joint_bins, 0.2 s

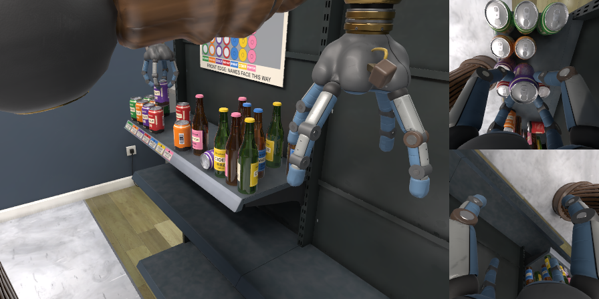R joints 93 90 -78 105 94 -101 -78, 503 -646 299, 0 0 -100, 0 100 0, 195, tips 0 -110 179, 109 0 179, 0 109 179, -109 0 179. L joints 64 85 -85 89 85 -94 -108, 710 485 199, 0 -1 -100, 67 74 -1, 59, tips 0 40 178, 41 0 178, 0 -38 178, -38 0 178. Torso joints 512. Base. Camera 81 -921 502, 53 76 -38, 82 -57 1

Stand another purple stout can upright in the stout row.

128 129 129 128 129 127 128 255 128 128 128 128 128 128 128 128 128 128 128 128 128 121 118 126 121 137 127 58 128 128 128 128 128 128 128 128 128 128 128 128 126 128 128 128
